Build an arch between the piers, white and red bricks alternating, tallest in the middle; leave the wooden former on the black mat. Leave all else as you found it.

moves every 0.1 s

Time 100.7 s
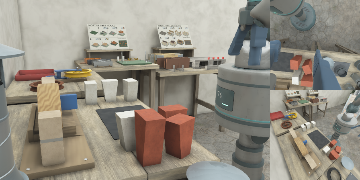C514 R582523421500600500517500401090e615399487

R501499501
B504499500
B515497500
B530495500
B543493500
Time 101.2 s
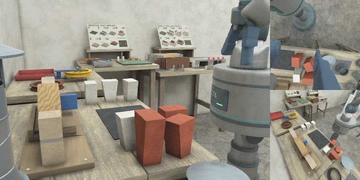C514 R574522421499600500517500401090e608399487

B552492500
B556491500
B556491500
B551492500
B542493500
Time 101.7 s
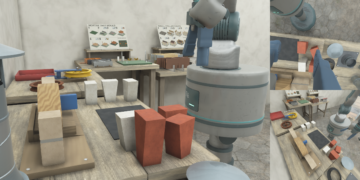C514 R543523421500600500517500401090e579399487

B530495500
B515498500
hold
hold
hold
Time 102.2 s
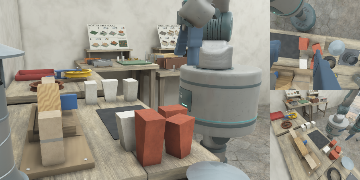C514 R539522420500600500517500401090e571399487

hold
hold
hold
hold
R495499500499500501500
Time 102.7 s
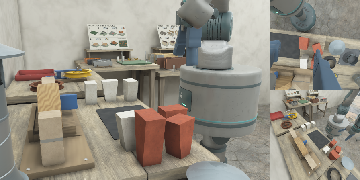C514 R538523420500600500517500401090e571399487

R487500499497500502500
R478500496492499506500
R470500493487497510500
R462500492484496513500
R455500490483495513500
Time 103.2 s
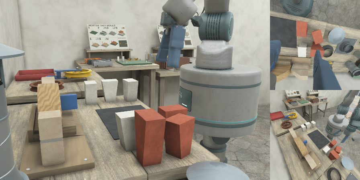C514 R521524416485597479523483404090e569398489

R452501490488495508500
R451503492496495503488
R452507493504494495500
R456510494510494489500
R464514497515494485500
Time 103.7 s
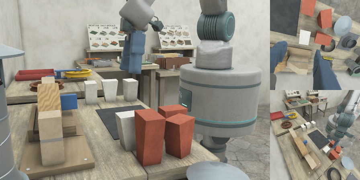C514 R496528412495598481532483407078e553405481

R474517500517495482500
R484521502518496482500
R493525504517496483500
R500528504511497489500
R503528504504499495500
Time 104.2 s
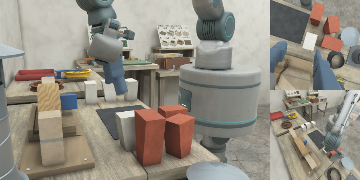C514 R489542412524597509536500407078e532427463

R505521504
R504513503
R502506501
hold
hold
hold
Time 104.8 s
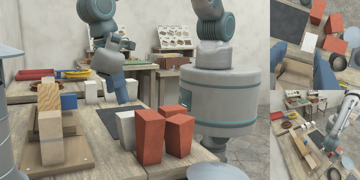C514 R490547413524597509536500407078e530430461

hold
hold
hold
R501498502
R502497502
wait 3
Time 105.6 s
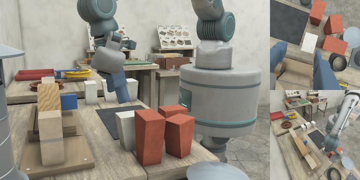C514 R491547413524597509536500407078e531429461

R501503500501499500500
R502507500
R503512501
R503515502
R504520502
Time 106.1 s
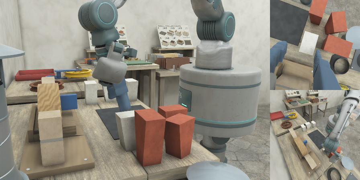C514 R491553413524597510537501407078e529432459

R505524503
R505524503
R505522503
R503516503
R502510503
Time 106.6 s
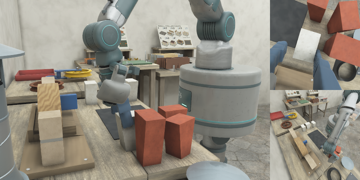C514 R493565414524596510537501407078e527437456

R502506503
R502505502
R501502502
hold
R501498501500500500469
hold
